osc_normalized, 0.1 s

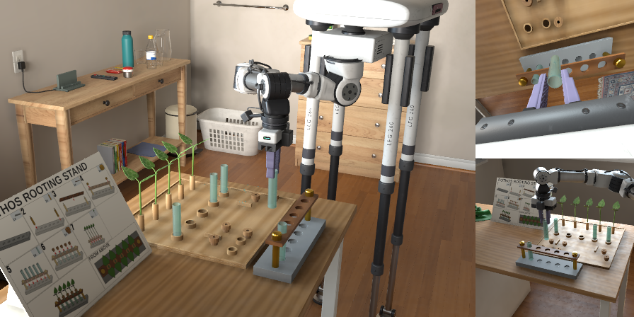R 816 57 232, 0 0 -100, -99 -17 0, 23. Base. Camera 2021 689 775, -80 -49 -35, -53 85 2

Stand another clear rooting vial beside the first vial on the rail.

[0.019, 0.092, 0.005, 0.000, 0.000, 0.000, 0.73, 0.000, 0.000, 0.000]
